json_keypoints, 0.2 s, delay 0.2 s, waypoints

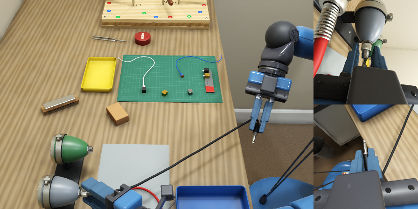R 333 -3 83, 30 70 -64, 92 -40 0, 11. L 709 150 72, 73 -66 -18, -1 -27 96, 27. Base. Camera 593 554 709, -3 -71 -70, -100 4 0
{"right": {"points": [296.2, -87.2, 159.9, 318.3, 3.3, 82.7, 347.2, -9.2, 82.7]}, "left": {"points": [620.4, 228.5, 92.9, 708.3, 143.5, 94.0, 708.8, 156.2, 49.2]}, "base": [0.0, 0.0, 0.000]}

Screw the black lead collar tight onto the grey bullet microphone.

{"right": {"points": [294.3, -87.7, 159.9, 322.7, 0.6, 83.0, 341.0, -7.7, 82.9]}, "left": {"points": [620.0, 229.8, 88.5, 707.8, 145.7, 92.1, 708.1, 153.7, 53.3]}, "base": [0.1, 0.0, 0.000]}
